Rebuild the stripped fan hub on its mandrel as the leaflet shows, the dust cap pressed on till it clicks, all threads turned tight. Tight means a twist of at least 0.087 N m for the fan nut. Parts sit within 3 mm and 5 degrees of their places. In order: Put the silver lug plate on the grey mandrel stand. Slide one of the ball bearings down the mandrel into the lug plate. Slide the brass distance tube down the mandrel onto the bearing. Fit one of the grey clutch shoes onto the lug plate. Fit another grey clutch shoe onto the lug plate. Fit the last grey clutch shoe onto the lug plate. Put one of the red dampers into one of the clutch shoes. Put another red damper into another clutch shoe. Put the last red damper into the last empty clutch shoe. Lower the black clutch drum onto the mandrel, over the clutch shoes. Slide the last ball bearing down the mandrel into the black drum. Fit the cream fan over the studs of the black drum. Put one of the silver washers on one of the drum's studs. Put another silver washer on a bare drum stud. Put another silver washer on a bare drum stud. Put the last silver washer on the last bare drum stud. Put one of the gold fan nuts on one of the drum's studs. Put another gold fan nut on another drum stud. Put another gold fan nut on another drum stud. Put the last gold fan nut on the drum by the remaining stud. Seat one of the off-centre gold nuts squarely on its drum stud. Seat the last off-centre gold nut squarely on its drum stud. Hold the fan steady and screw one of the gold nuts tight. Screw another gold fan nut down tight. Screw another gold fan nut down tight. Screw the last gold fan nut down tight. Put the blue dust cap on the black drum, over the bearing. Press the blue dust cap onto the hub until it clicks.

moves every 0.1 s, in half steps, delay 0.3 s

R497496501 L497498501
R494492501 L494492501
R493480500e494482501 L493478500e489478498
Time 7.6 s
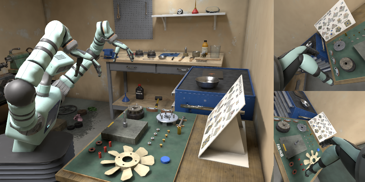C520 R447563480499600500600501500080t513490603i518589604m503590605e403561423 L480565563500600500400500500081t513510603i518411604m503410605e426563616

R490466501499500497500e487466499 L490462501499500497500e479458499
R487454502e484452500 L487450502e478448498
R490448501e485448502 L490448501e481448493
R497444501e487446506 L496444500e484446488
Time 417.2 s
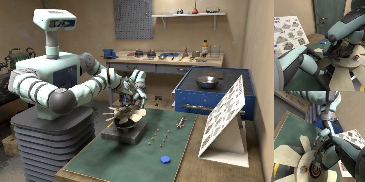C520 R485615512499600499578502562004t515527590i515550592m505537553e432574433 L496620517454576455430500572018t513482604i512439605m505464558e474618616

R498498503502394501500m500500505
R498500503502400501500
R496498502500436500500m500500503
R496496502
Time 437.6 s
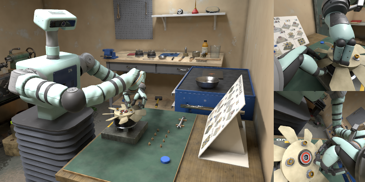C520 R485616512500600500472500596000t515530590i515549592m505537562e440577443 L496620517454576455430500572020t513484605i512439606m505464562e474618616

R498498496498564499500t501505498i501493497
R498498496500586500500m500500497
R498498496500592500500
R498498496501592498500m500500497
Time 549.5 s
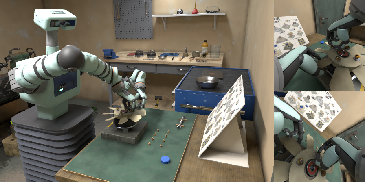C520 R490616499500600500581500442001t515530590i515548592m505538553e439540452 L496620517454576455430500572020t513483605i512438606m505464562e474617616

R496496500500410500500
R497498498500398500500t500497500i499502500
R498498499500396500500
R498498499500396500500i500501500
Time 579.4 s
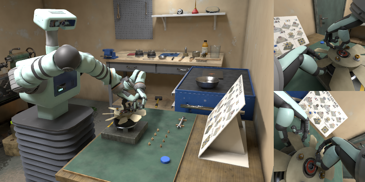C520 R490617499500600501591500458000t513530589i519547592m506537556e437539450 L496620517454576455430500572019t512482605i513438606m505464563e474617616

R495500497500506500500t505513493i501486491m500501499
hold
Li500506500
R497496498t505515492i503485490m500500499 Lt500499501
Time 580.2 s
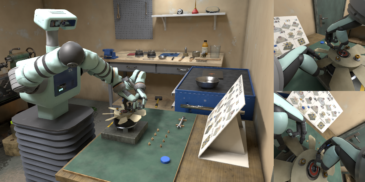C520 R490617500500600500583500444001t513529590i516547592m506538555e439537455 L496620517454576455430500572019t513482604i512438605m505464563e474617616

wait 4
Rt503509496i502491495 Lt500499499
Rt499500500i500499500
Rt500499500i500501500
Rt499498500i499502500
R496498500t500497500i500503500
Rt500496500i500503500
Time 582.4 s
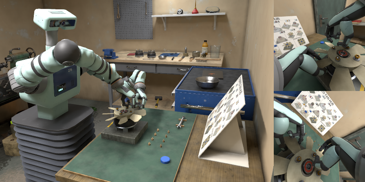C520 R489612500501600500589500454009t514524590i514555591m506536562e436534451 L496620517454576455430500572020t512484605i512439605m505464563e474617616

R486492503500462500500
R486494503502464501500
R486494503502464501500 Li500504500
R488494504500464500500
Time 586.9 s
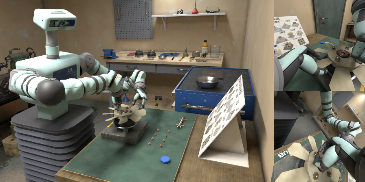C520 R474615507500600500517500599002t514528591i515551592m505536562e426563427 L496620517454576455430500572020t513483605i513439605m505464563e474617616

Ri500497497
Rt501503497i501495496m500500498 Lt500497499
R497498498500502500500t501502498m501500497
R497498498500508500500t501504498i501494497
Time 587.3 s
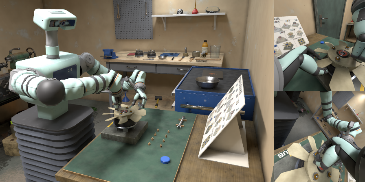C520 R474615507500600500517500599000t514530591i515548593m505536562e426563427 L496620517454576455430500572020t513483605i513438605m505464563e474617616

R497498498500530500500m500500497
R497498498498564499500t500505498i501493497m500500497
R497498498500586500500 Li500504500
R494498499502590501500m500500497
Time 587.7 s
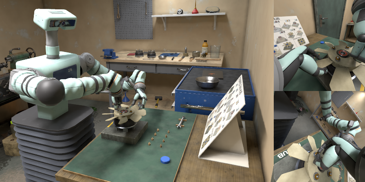C520 R474615507500600500523500597000t515529590i515548592m506536559e426563427 L496620517454576455430500572019t513483604i513439605m505464563e474617616

R494498499500590500500
R496498500501592498500
R496498500502594497500t501505497m500501498
R494498501501592498500
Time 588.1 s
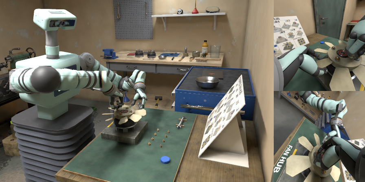C520 R473615506499600499576501565000t514530590i515548592m505536556e424552427 L496620517454576455430500572019t513483604i513439606m505464563e474617616

R494498501500592500500e546454578 Le501500498
R496498502500592500500
R496496502498572499500 Li500503499
R496496502498534499500
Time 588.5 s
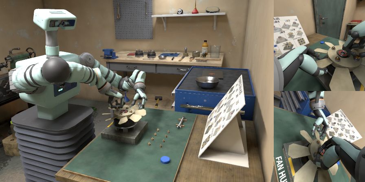C520 R473616506499600501600501501000t514529590i515548592m505537554e430547436 L496620517454576455430500572019t513483604i513439606m505464563e474617616

hold
hold
hold
hold
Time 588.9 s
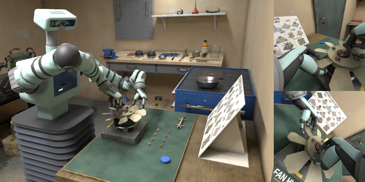C520 R473615506500600500592500460001t514529590i515547592m505537554e437538450 L496620517454576455430500572019t513482604i512439605m505464563e474617616

R496496500498486499500t501503499i501497499
R496498500500464500500t501500500i500499500
R496498500500434500500t500499500i500501500
R496498500500408500500t500498500i500502500
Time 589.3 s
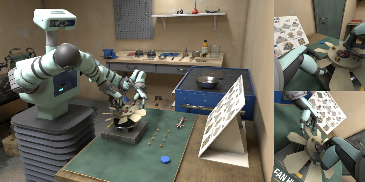C520 R473615506500600500593500462001t514529590i515547592m505537554e437538450 L496620517454576455430500572019t513482604i512439605m505464563e474617616

R496500500500394500500t500497500i500502500
R497500501502392501500i500502500 Lt500499500
R498500499502396501500t500499500
R500498500503404499500
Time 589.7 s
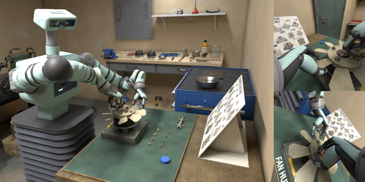C520 R473615506499600499599501517003t515528590i515550592m505537554e431546437 L496620517454576455430500572019t513482604i512439605m505464563e474617616

R502496501503402499500i499500499e496550483 Li501504500
R502496501502396501500
R499498502502392501500
R498498503502392501500
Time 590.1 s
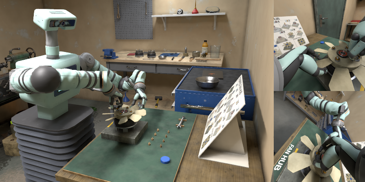C520 R473616506499600498558502581005t515526590i515552592m505537554e424552427 L496620517454576455430500572019t512483604i512439605m505464563e474617616

R496498502503424499500
R496496502502468501500i500499500 Lt501498500
Ri500501500m500500501
Ri500501500m500499504 Li500503499
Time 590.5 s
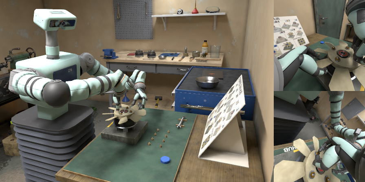C520 R473616507500600500484500599005t515526590i515552592m505537554e430565430 L496620517454576455430500572019t512483604i513439606m505464563e474617616

Rt500501500i500499500m500499509
Rt500505500i501495500
hold
R497498501i501495500
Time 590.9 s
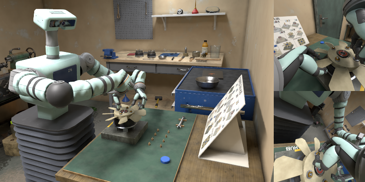C520 R473615507500600500477500597005t515526590i515552592m505536556e432567432 L496620517454576455430500572019t513483604i513439605m505464563e474617616

Rt500503500i500500499
Rt500499500i500498499
Rt500501499i500496498m500500499
Rt501503498i501493497m500500497
Rt501504497 Lt500498500
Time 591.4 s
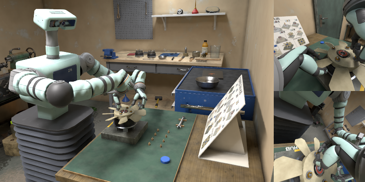C520 R473615507500600500477500597000t514531590i515549592m505536563e432567432 L496620517454576455430500572019t513483604i513439605m505464563e474617616

R498498499501504498500t501505497i501493497m500500497
R498498499501512498500m500500497
R498498496500538500500t501506497
R498498496500570500500m500500497 Li500504500
R498498496500590500500
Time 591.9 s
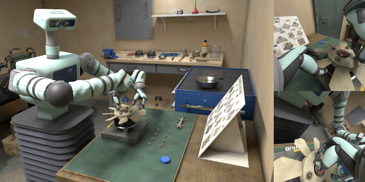C520 R473616507500600500479500598000t515530590i515548592m505536559e431567432 L496620517454576455430500572019t513483605i513439605m505464563e474617616

R498498496500594500500
R497498498501594498500m500500498
R496498500503592499500
R496498500503594499500 Lt499498500
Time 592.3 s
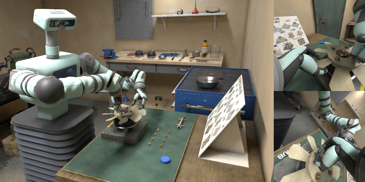C520 R473616507499600499533501594000t515530590i515548592m506536556e426561427 L496620517454576455430500572019t513483605i513438606m505464563e474617616

R496498500501594498500m500501498
R496498500501594498500 Lt499498500
R494498501501594498500
R496496502501594498500
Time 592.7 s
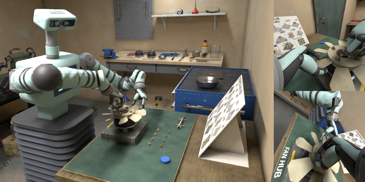C520 R473616506499600500587501549000t515530590i515548592m506536554e425551428 L496620517454576455430500572020t513483605i513439606m505464563e474617616

R496498502500592500500e544442593
R496496500498566499500
R496496500497528498500 Lt500497499
hold
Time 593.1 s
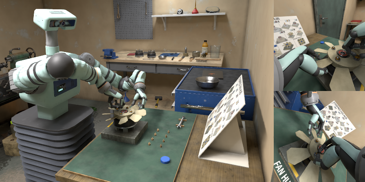C520 R473616506499600501598501480000t515530590i515548592m506537553e433544440 L496620517454576455430500572020t513484605i513439606m505464563e474617616

Lt500497499
Rt500505498 Li500503499
R497496501500490500500t500502499i501497499
R498496499500474500500t499500500i500501500
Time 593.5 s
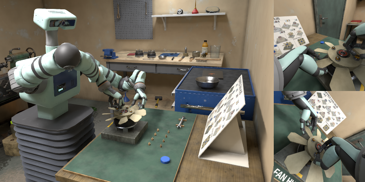C520 R473616506500600500592500460000t515530590i515548592m506537553e437538450 L496620517454576455430500572019t513483604i513439606m505464563e474617616

R497496498500444500500t500499500 Li501503499
R497498498500414500500t500498500i499503500
R498500496500398500500t500497500i499503500
R498500496500394500500t500498500 Lt499498500
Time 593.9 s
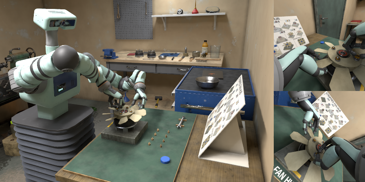C520 R473615506500600500597500475001t515529590i515548592m506537553e436539447 L496620517454576455430500572019t513482604i512439605m505464563e474617616

R498498499502396501500i500502500
R499498502502400501500 Li500503500
R502496501503400499500e493548481
R502496501503396499500e510578492
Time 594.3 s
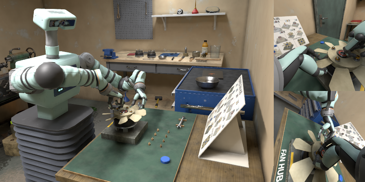C520 R473616506499600499587502549005t515527590i515552592m506537553e426550430 L496620517454576455430500572019t512483604i513439605m505464563e474617616

R499498502502392501500m500499502 Lt500498500i500503500
R498498503502392501500m500499503
R497498505503418502500
R498496503502460501500
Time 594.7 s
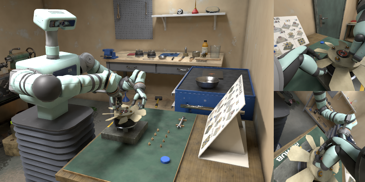C520 R473616506500600498528502596006t515527590i515553592m506537553e424559426 L496620517454576455430500572019t512483604i513439605m505464563e474618616

Rm500500503 Lt501497501
R496496500500500500500m500500504
Ri500500499m500500505 Lt501497500
R497498501t500504500i501494499m500500505
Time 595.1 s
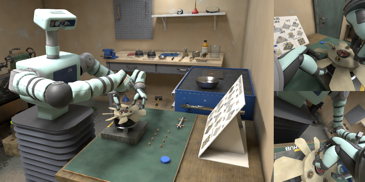C520 R473616507500600500479500598005t515527590i515553592m506536556e431567432 L496620517454576455430500572019t512483604i513439605m505464563e474617616

hold
Rt500504500
Rt500503500i500501500
Rt500498500i500499500
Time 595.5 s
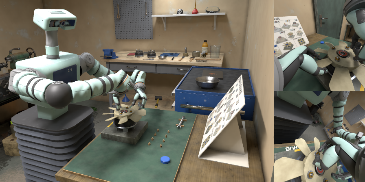C520 R473616507500600500480500598002t515528590i515550592m506536562e431567432 L496620517454576455430500572019t513483605i513438605m505464563e474617616

Rt500500499i500497499m500500499
Rt500501499i500495498m500500498
Ri501495498m500500497 Lt500498499
Rt501503499i501495498m500500497 Li500504499
Rt501504498i501494497m500500497
R498498499500504500500m500500497
R498498499500508500500t500505498i501493497
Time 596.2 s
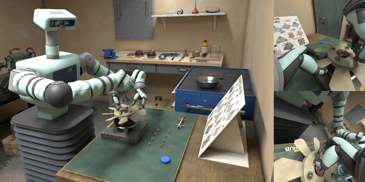C520 R473616507500600500480500598000t515530590i515549592m506536561e431567432 L496620517454576455430500572019t513482605i513438605m505464563e474617616

R499498497500530500500m500500497
R499498497500564500500 Lt499498500
R498498496500586500500m500500497
R498498496501592498500
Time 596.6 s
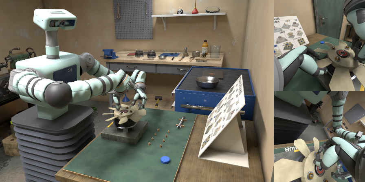C520 R473616507500600500483500598000t515530590i515548592m506536557e431567431 L496620517454576455430500572019t513482604i512439605m505464563e474617616

R497498498501592498500
R497498498501592498500t501506497m500501499 Lt500498500
R496498500503592499500
R496498500503594499500 Lt500498500i501504500
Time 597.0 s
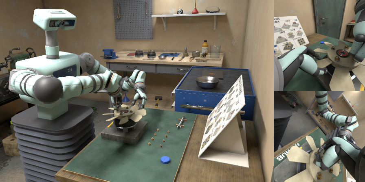C520 R473616506500600499540501592000t514530590i515548592m506536554e424559426 L496620517454576455430500572019t512483604i512439605m505464563e474617616

R496498500501594498500
R496498500500592500500
R494498501500592500500
R494498501498594499500 Li500503500
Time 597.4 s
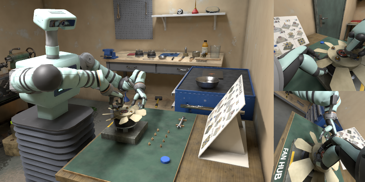C520 R473616506499600500590501544000t515530590i515548592m506537553e426551429 L496620517454576455430500572020t513483604i513439605m505464563e474617616

R496498500498572499500
R496498500498534499500 Lt499497500
Lt499497500
Lt499497500
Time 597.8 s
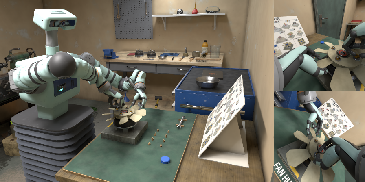C520 R473616506499600501597501474000t515530590i515548592m506537553e435542444 L496620517454576455430500572020t513484605i513439606m505464563e474617616

Li500503499
R496496500500492500500t500503499i501496498
R497496498500476500500t499500500i500499500
R497496498500450500500t500499500i500501500 Lt499496499
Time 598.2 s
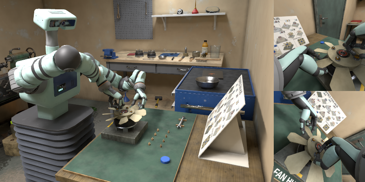C520 R473616506500600500592500460000t515530590i515548592m506537553e437539449 L496620517454576455430500572020t513483605i513439606m505464563e474617616

R497498498500418500500t500498500i500502500e461548422
R498500499501398498500t500497500i499503500
R498498499501392498500i500503500 Li500504499
R498498499500394500500
